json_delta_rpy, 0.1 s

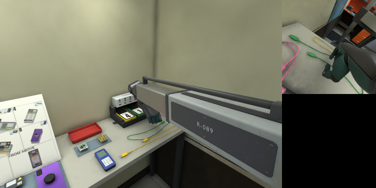R 700 -74 793, 12 -16 -98, -95 -31 -7, 6, tips 18 30 104, 18 66 105, 6 37 87, -8 32 78, -18 32 70. Base. Camera 54 288 1253, 86 -37 -36, -40 -92 -1

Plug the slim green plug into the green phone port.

{"arm": {"position": {"x": -1.2, "y": 0.1, "z": -1.1}, "rotation": {"roll": -0.1, "pitch": 0.1, "yaw": -0.5}}}
